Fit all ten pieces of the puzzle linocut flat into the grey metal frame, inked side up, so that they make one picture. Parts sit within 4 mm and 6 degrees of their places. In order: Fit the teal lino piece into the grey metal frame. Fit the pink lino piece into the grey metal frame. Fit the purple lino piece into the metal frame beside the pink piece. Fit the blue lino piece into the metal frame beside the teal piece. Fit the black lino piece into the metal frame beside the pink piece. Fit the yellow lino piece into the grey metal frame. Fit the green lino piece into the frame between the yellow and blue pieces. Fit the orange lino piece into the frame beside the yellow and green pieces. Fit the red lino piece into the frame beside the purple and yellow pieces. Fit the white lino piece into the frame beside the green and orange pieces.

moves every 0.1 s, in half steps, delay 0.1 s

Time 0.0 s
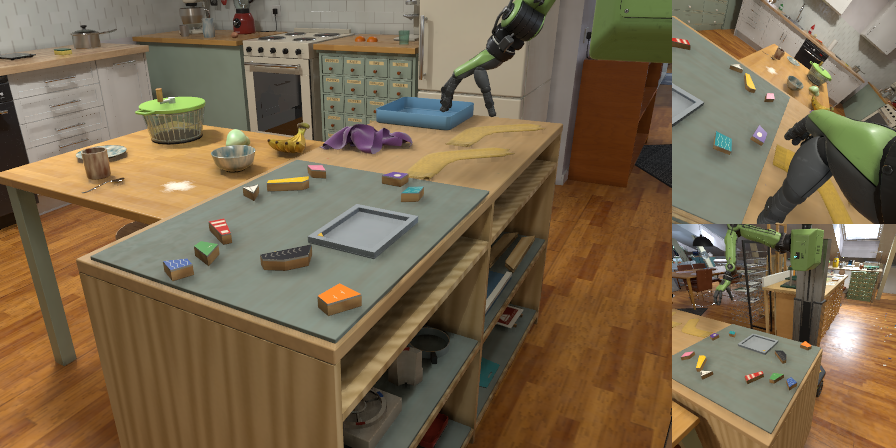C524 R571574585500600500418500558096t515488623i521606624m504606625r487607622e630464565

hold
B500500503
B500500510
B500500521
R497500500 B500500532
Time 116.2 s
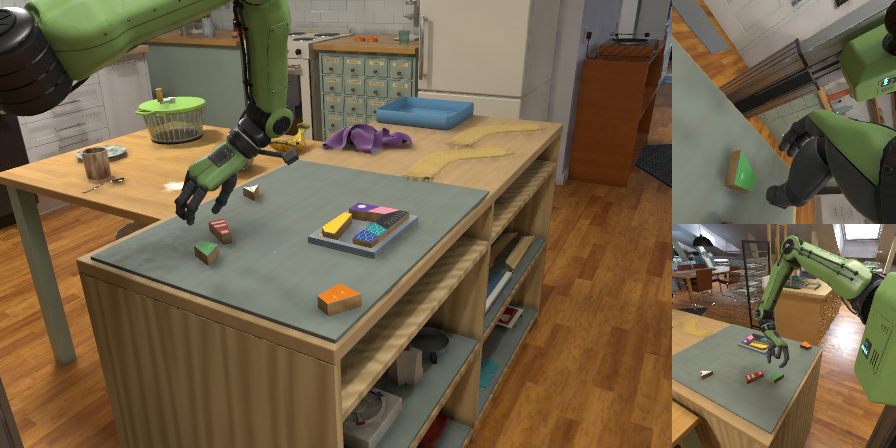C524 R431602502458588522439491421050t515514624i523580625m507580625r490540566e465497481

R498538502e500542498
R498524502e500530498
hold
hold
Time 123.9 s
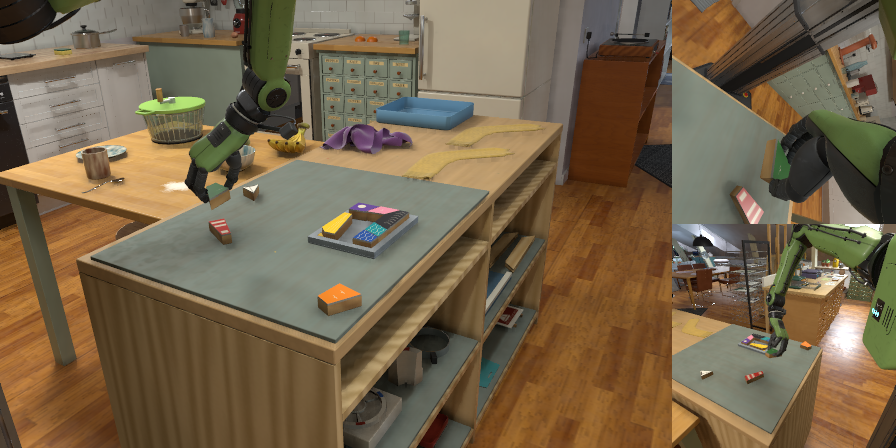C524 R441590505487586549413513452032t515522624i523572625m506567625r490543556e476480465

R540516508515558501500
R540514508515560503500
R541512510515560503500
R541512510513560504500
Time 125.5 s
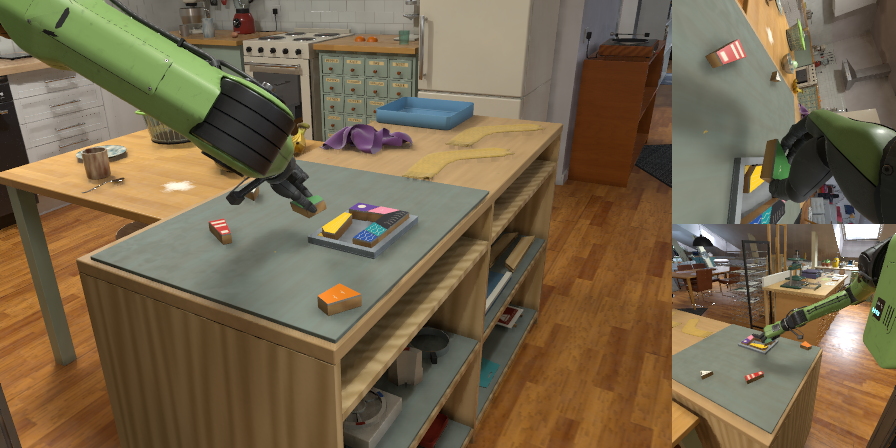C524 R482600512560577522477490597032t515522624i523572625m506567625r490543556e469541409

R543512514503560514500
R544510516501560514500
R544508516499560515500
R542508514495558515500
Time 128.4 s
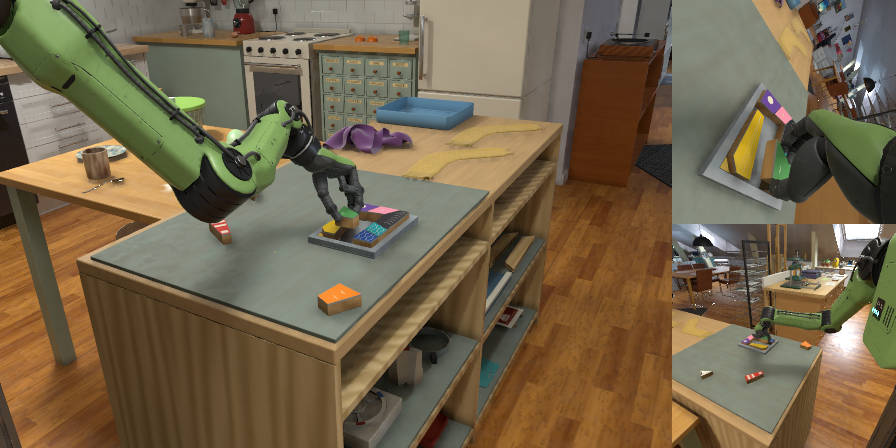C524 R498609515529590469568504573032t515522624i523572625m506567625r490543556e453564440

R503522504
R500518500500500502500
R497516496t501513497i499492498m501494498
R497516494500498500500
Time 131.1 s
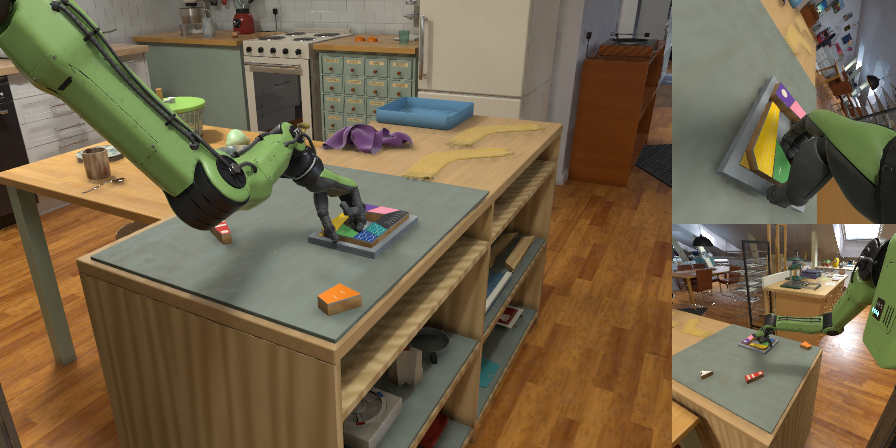C524 R498617515527592472567503574048t515515624i524578625m507578625r490540566e451565438

R500492500
R500476500m500501500e502480498
R500462498e502462498
R500450498e502454498
R500446498e504454497
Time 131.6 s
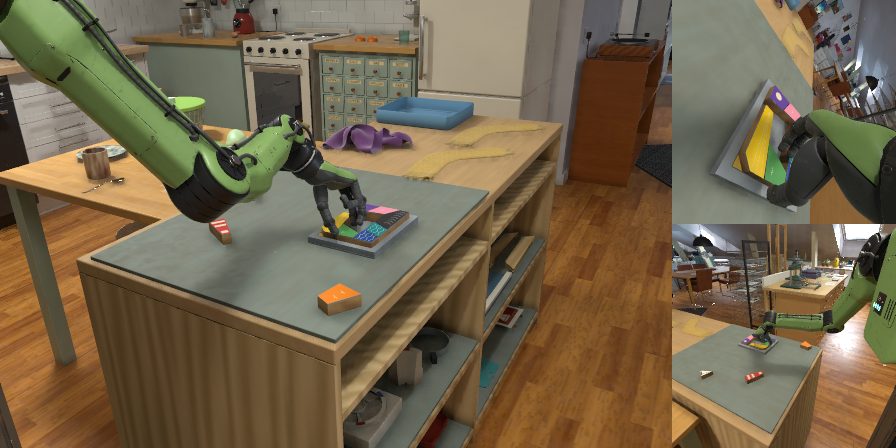C524 R498611514527592472568502574048t515515624i524578625m506579625r490540566e452558438

R500448500e502454500
R500452500e502456500
R500454500e500456500
R500456500e500456498
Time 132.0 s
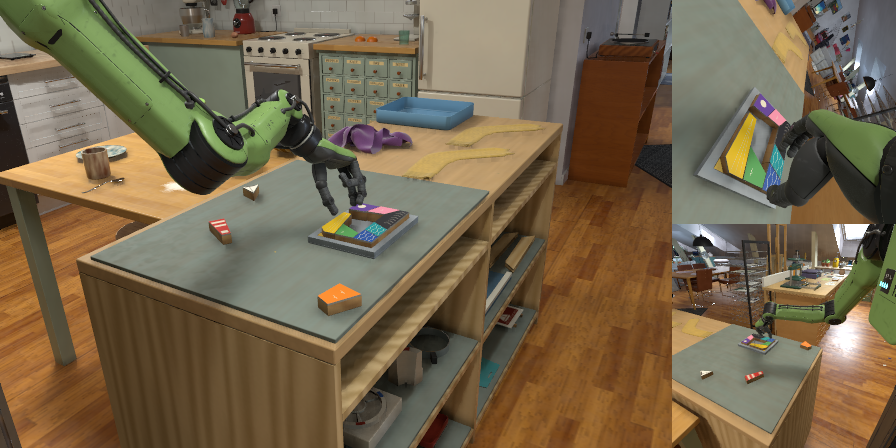C524 R498600514527592472568502574048t515515624i524578625m506579625r490540566e452548438

R500460500e500458500
R500472500e496462501
R500486500
R500498500
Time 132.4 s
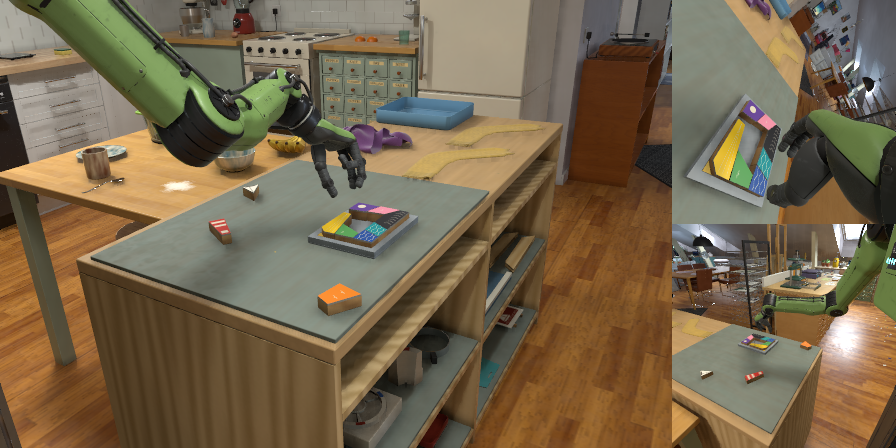C524 R498593514527592472568503574048t515515624i524578625m506579625r490540566e451541438

hold
hold
hold
B500500499
B500500490
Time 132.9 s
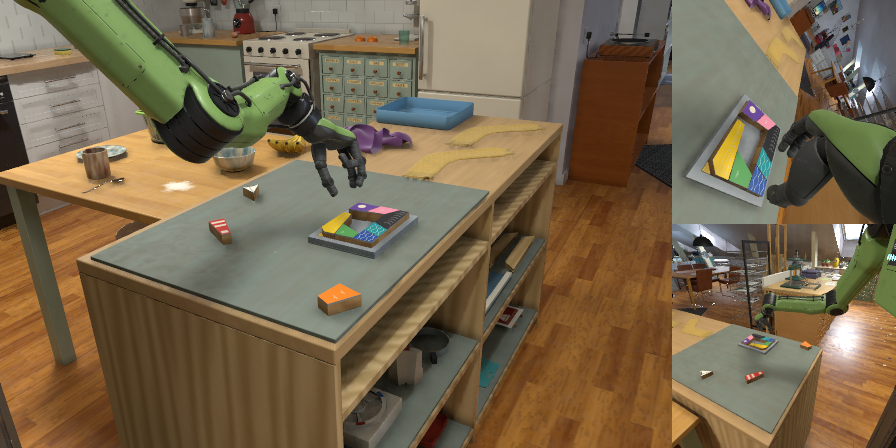C524 R498593514527592472568503574048t515515624i524578625m506579625r490540566e452541438

B500500473
R502500498 B500500456
R501500496 B500500446
R501500496 B500500446
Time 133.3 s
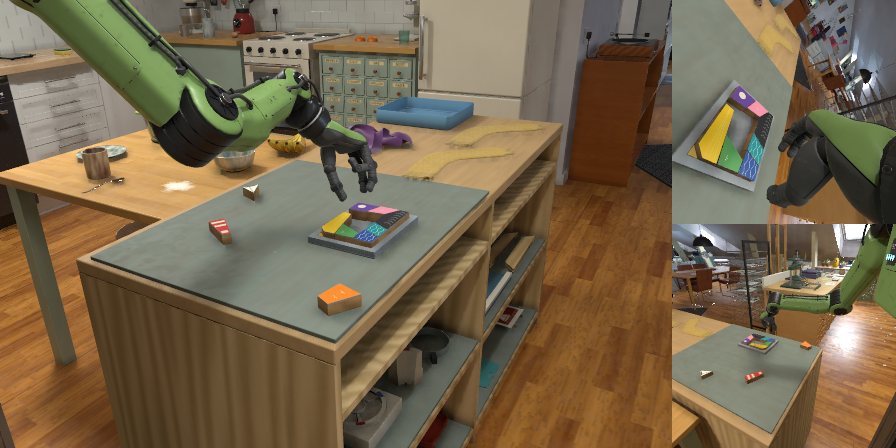C524 R506593501524592469574503567048t515515624i524578625m506579625r490540566e453541426

B500500454
B500500470
hold
R498498505
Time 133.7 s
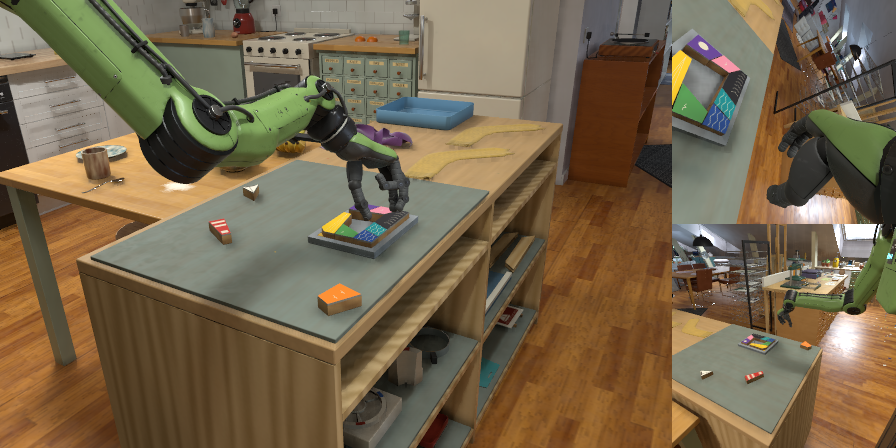C524 R514593482521592467582502558048t515515624i524578625m506579625r490540566e453541417

hold
hold
hold
R498502494501506502500t500498500i500502500m500502500
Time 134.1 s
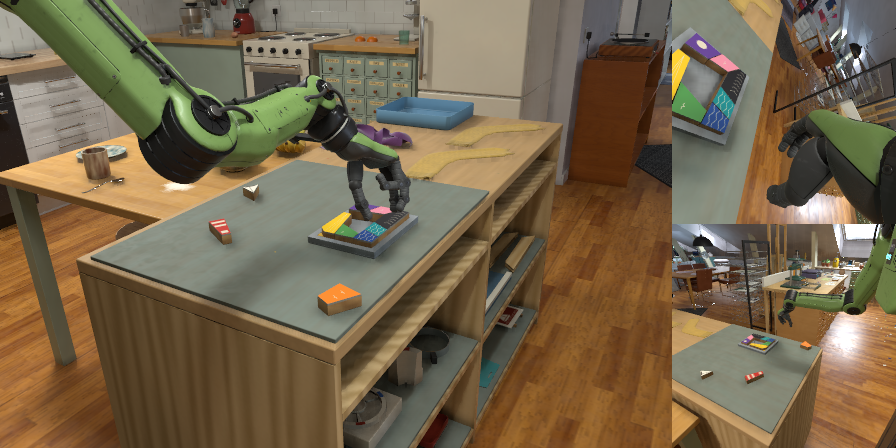C524 R514593483521592467581503558048t515515624i524578625m506579625r490540566e453541417

R496506491502514504500
R493512483501528508500
R488516477502538510500
R485518469503548512500
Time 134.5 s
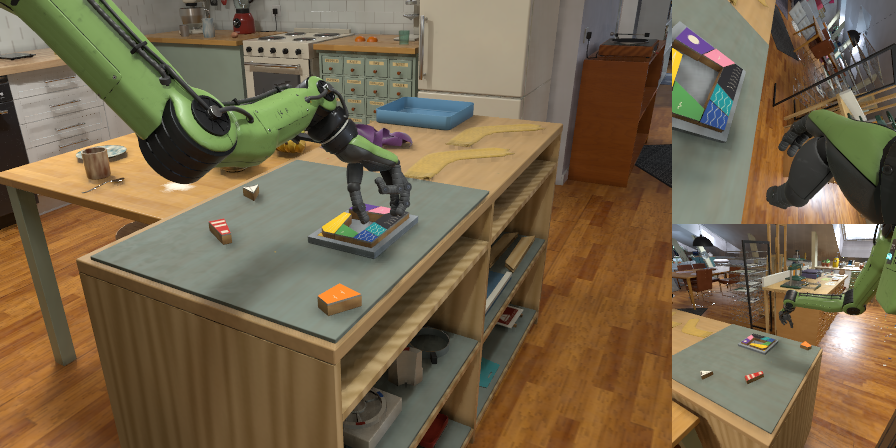C524 R513595480511593466589506545052t515513624i524580625m506581625r490540566e452541419

R483520464502554510500
R480520463499556509500
R478520464499556507500
R478520464498558505500
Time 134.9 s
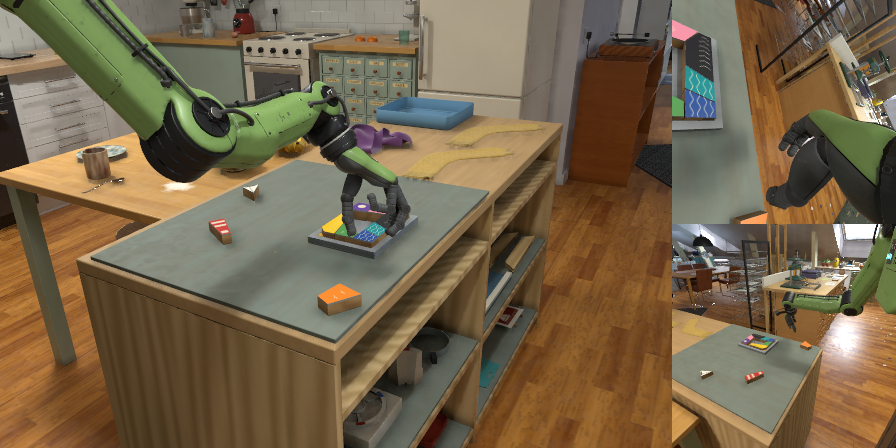C524 R508599472490594467599513507052t515513624i524580625m506581625r490540566e451542422

R477518462494558502500
R475518463494556501500
R473518462491556499500
R473516462490556498500
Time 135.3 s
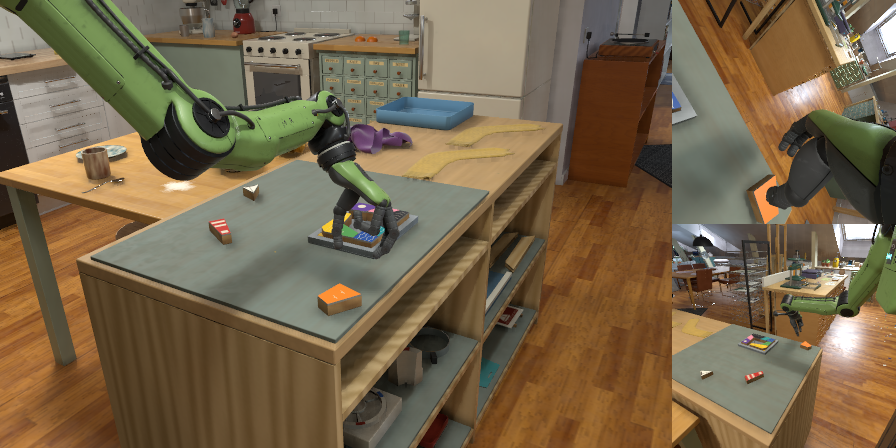C524 R502604465475593471592514464052t515513624i524580625m506581625r490540566e450543426

R472514464489554494500
R473514466487548495500
R474512470487542495500
R482506477491530493500
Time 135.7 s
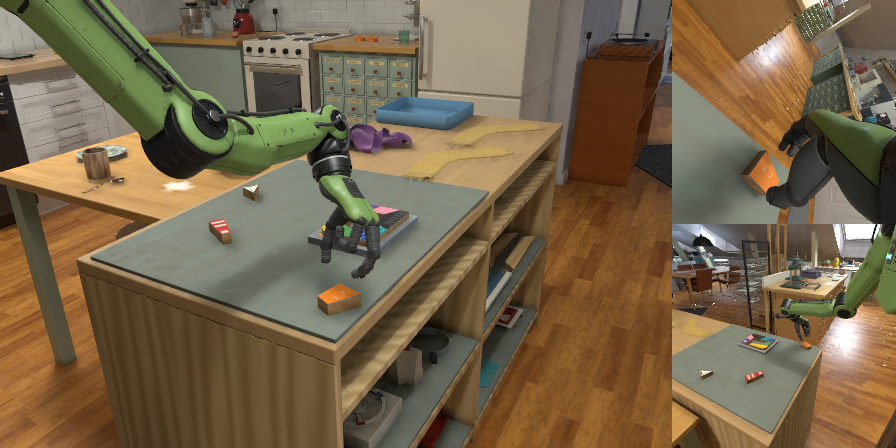C524 R495607457468591474572506431052t515513624i524580625m506581625r490540566e449543429

R487502486494520496500
hold
R499500498498502501500
hold
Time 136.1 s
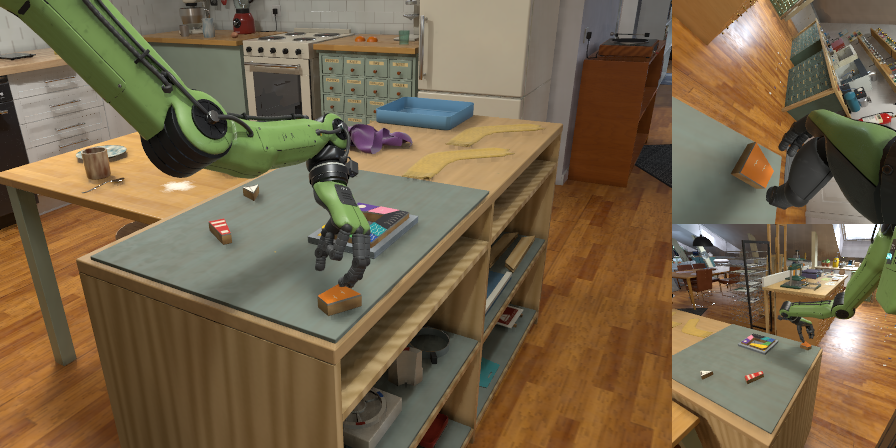C524 R493608455467591475563501422052t515513624i524580625m506581625r490540566e449544430

hold
R500512500502500499500
R500528500503500501500
R500540500503500503500
